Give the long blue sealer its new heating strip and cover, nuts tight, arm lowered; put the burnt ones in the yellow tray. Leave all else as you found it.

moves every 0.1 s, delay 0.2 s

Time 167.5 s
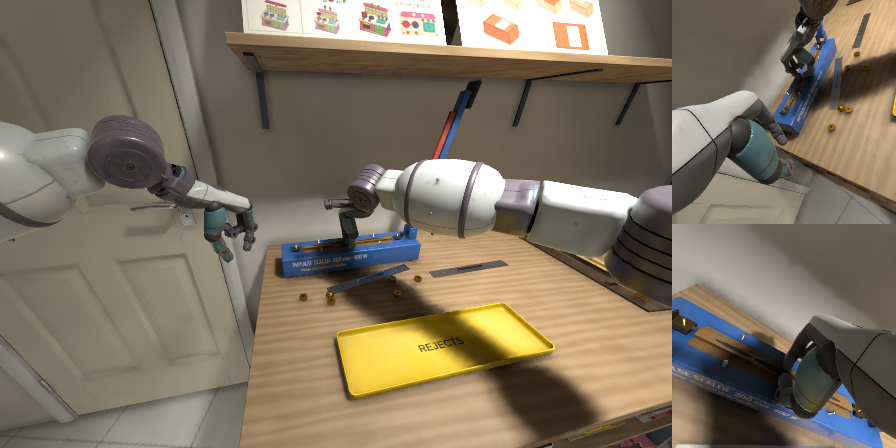C525 R509592407500600502484498599000t524542633i527571636m509554583e600532303 L444567357500600500452500412014t521466653i523417654m508446593e336531272 E514526

R500494500
R500491500m500501498
R500489500
R500486500
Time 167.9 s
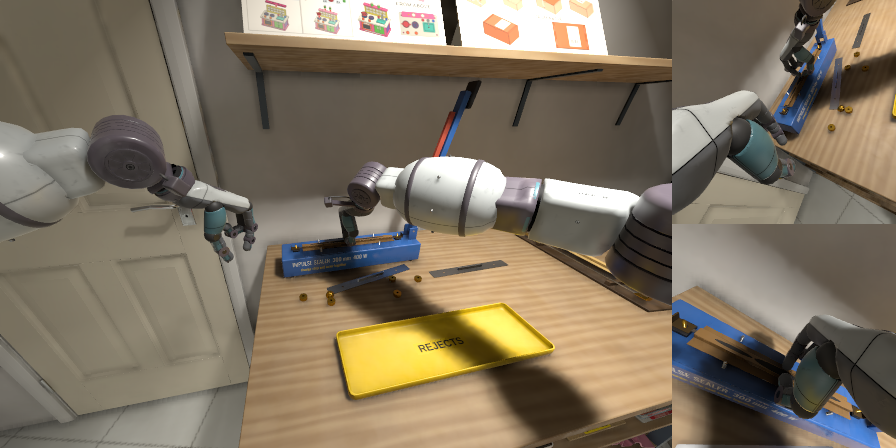C525 R509589407500600502483498599000t524542633i527571636m509554580e600531303 L444567357500600500452500412014t521466653i523417654m508446593e336531272 E514526

R500484500
R500485500
R500488500
R500493500
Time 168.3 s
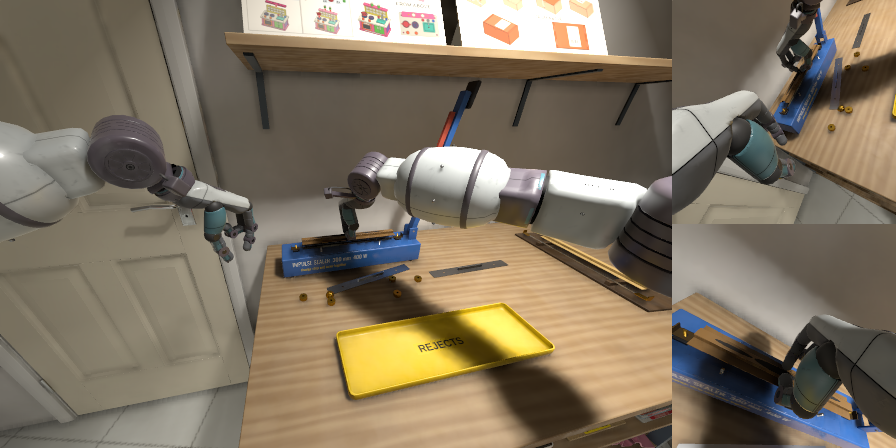C525 R509583407500600502484498599000t524542633i527571636m509555579e600528303 L444567357500600500452500412014t521466653i523417654m508446593e336531272 E514526

hold
hold
R500499499
R501496495
R504492489e508492495
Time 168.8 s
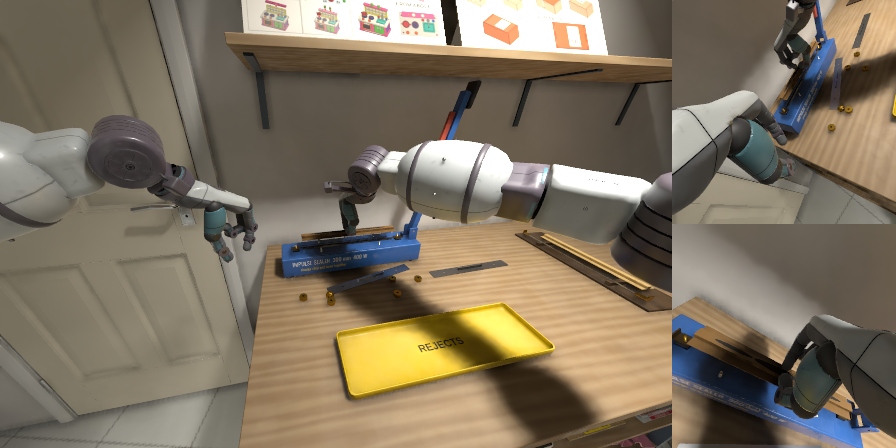C525 R509581407500600502484498599000t524542633i527571636m509555579e600527303 L444567357500600500452500412014t521466653i523417654m508446593e336531272 E514526

R508493480e516490490
R511496470
R515499461
R519501455499501500500
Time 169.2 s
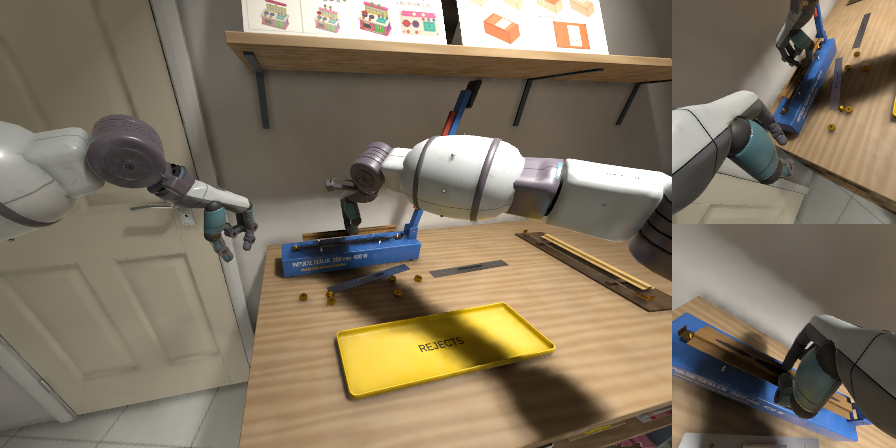C525 R511579401500600502484498599000t524542633i527571636m509555579e606524298 L444567357500600500452500412014t521466653i523417654m508446593e336531272 E514526

R522500452e536495474
R523500452e537495471
R525499453e537498469
R528499454e535498468
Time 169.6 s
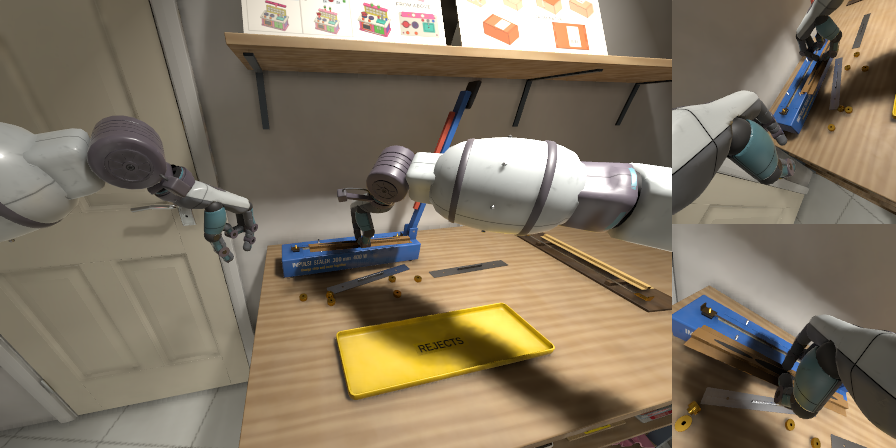C525 R519579382500600502485498599000t524542633i527571636m509555579e622523288 L444567357500600500452500412014t521466653i523417654m508446593e336531272 E514526

R529500455e534499466
R529501455e533500464
R529500456499501500500e533502462
R530499456e531501460
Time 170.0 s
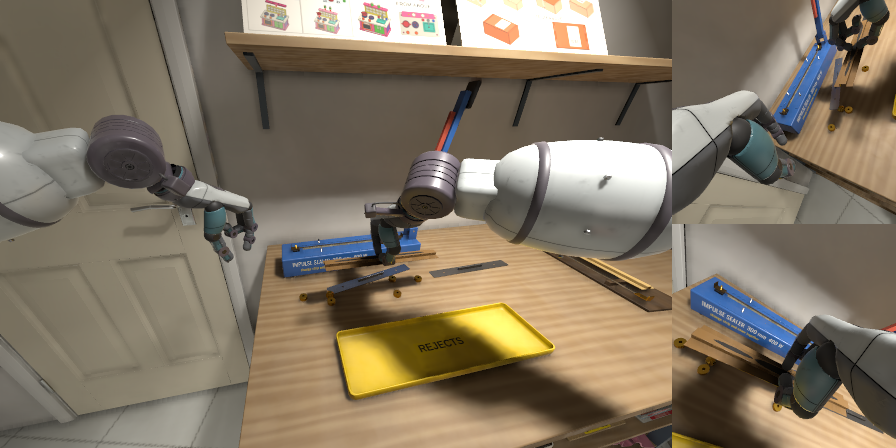C525 R531579363500600503485497599000t524542633i527571636m509555579e637523273 L444567357500600500452500413014t521466653i523417654m508446593e336531272 E514526

R530499456e530503458
R530501456e528502456
R528510458
R526518461
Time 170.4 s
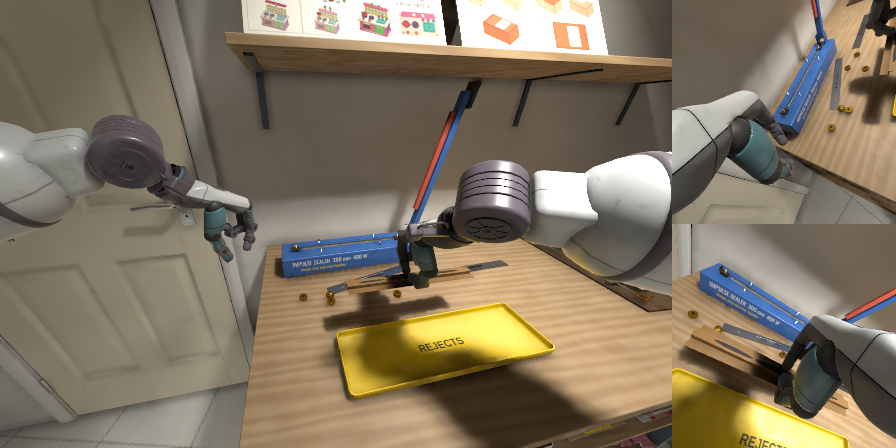C525 R544579344500600503485497599000t524542633i527571636m509555579e650525255 L444567357500600500452500412014t521466653i523417654m508446593e336531272 E514526

R521530469
R515535479499501500500
R509534486e506515487
R506528490e506510489
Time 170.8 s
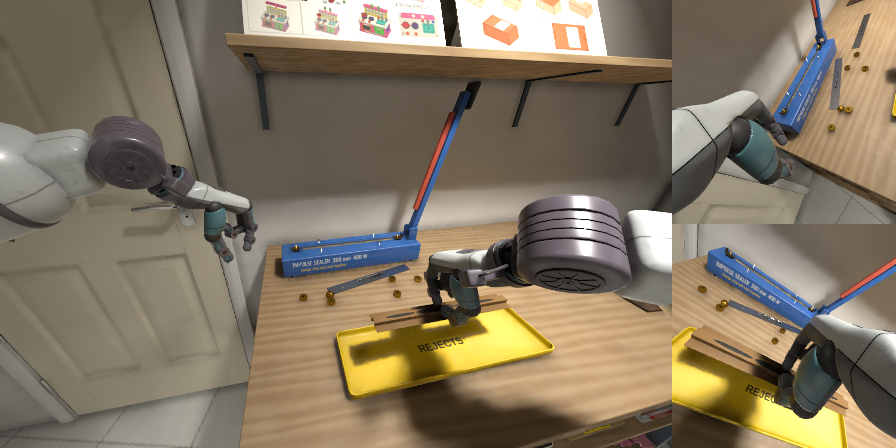C525 R554588329500600503486497599000t524542633i527571636m509555579e657532241 L444567357500600500452500412014t521466653i523417654m508446593e336531272 E514526

R504519493499500500500
R503512496
R501504499
hold
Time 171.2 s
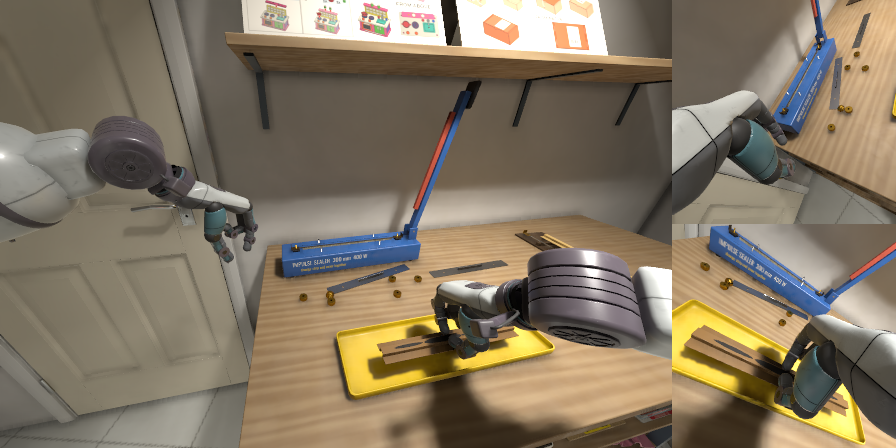C525 R556599325500600502486498599000t524542633i527571636m509555579e659535238 L444567357500600500452500412014t521466653i523417654m508446593e336531272 E514526

hold
hold
R500501501
R501504501501501498500
R501505502
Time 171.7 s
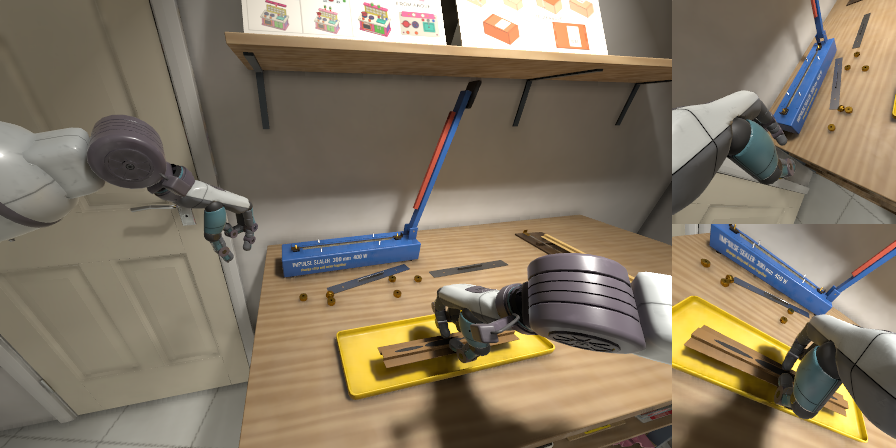C525 R556599325500600501486499599000t524542633i527571636m509555579e659536238 L444567357500600500452500412014t521466653i523417654m508446593e336531272 E514526

R500505502500501498500
R501505502500501498500
R501506501501501498500
R500506501501501498500
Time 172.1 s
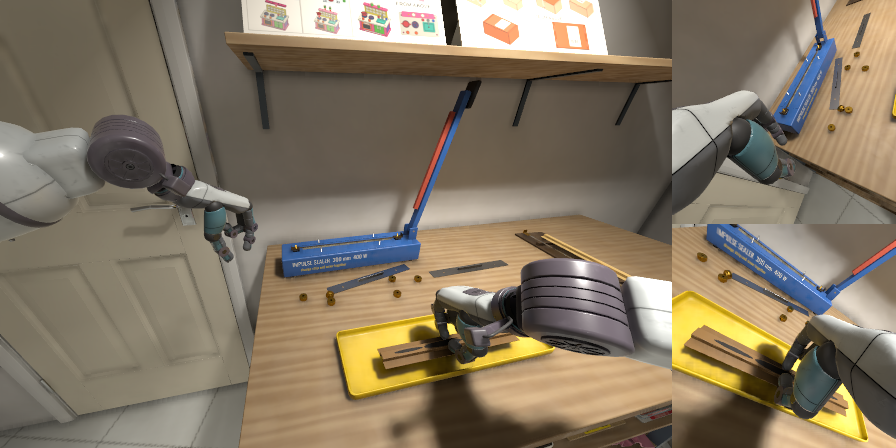C525 R557602326503600502488498599000t524542633i527571636m509555579e658537240 L444567357500600500452500412014t521466653i523417654m508446593e336531272 E514526

R500506500
R500506500
R501506500
R501506500
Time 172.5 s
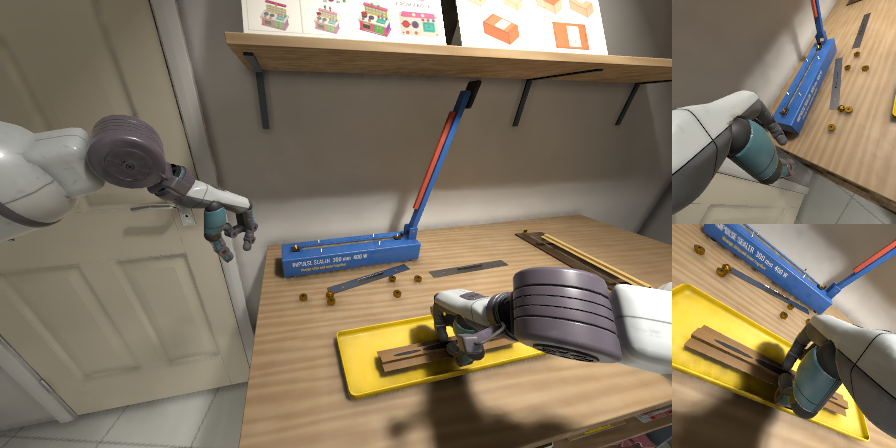C525 R557604326505600503489498599000t524542633i527571636m509555579e658538241 L444567357500600500452500412014t521466653i523417654m508446593e336531272 E514526

R500506500
R500505500
R500506500
R500506500
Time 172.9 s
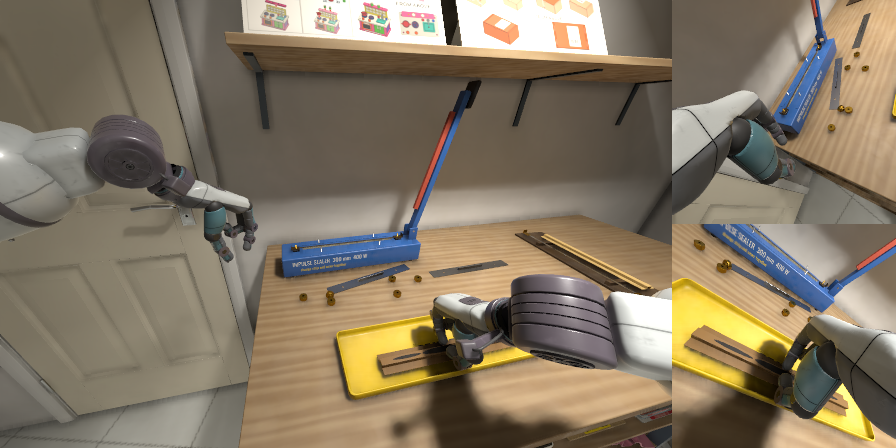C525 R557607326505600503489498599000t524542633i527571636m509555579e658539241 L444567357500600500452500412014t521466653i523417654m508446593e336531272 E514526

R500505500
R500500500t501506498i502492496m500501499
hold
hold
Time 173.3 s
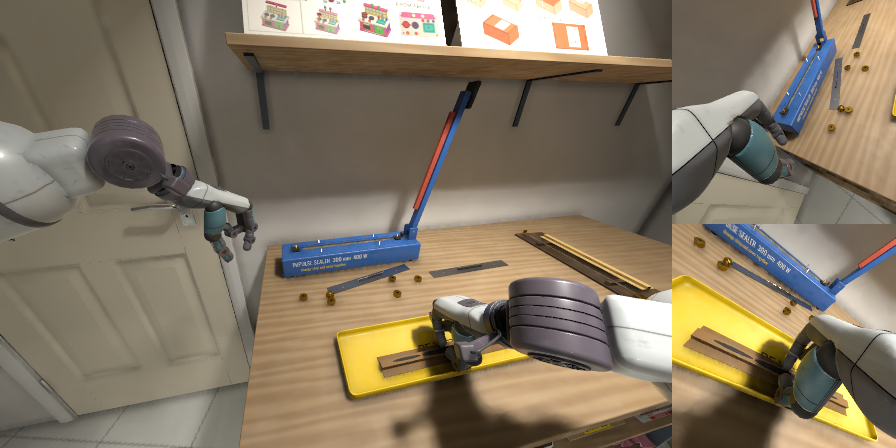C525 R557607326505600502489498599000t524542633i527571636m509555579e658540241 L444567357500600500452500412014t521466653i523417654m508446593e336531272 E514526

hold
hold
hold
Rt500504498i500496498
Rt500501500i500499500
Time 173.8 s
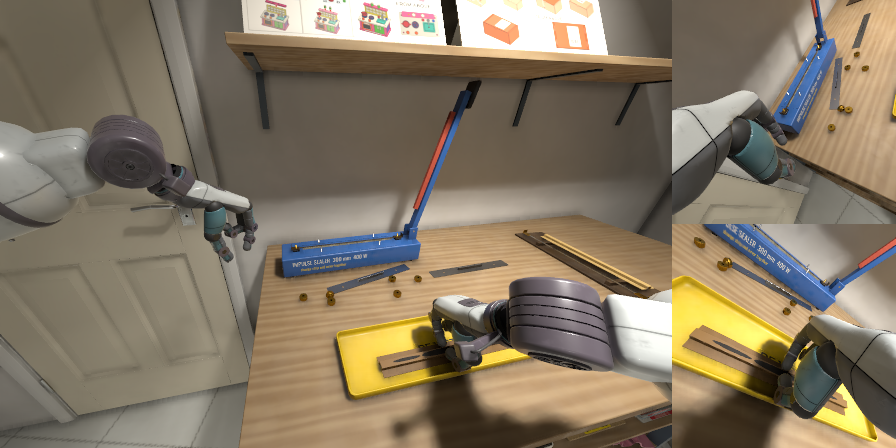C525 R557607326505600503489498599001t524542634i528570636m509556578e658540241 L444567357500600500452500412014t521466653i523417654m508446593e336531272 E514526

Rt500499500i500501500
hold
Rt500498500i500502500
Rt500497500i500502500
